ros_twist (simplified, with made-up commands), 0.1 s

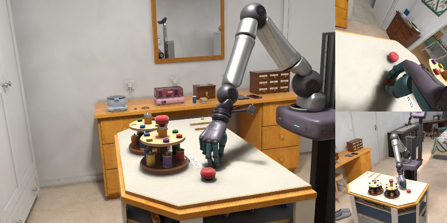R 514 173 30, 0 0 -100, 75 66 0, 16, tips 15 30 125, 24 62 126, 6 61 126, -10 40 66, -21 39 59. Base. Camera 852 1077 432, -19 -96 -23, -98 20 -5

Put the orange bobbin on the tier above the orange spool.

twist: {linear: {x: 0.003, y: -0.002, z: 0.032}, angular: {x: 0.00, y: 0.00, z: 0.00}}
gripper: {position: 0.000}
thumb: {thumb_x: 0.005, thumb_y: 0.016, thumb_z: -0.004}
index: {index_x: -0.004, index_y: -0.012, index_z: 0.000}
middle: {middle_x: 0.000, middle_y: -0.011, middle_z: -0.005}
ring: {ring_x: 0.000, ring_y: 0.000, ring_z: -0.015}
little: {little_x: 0.002, little_y: 0.005, little_z: -0.024}
cmd_vel: {linear: {x: 0.000, y: 0.000}, angular: {z: 0.00}}
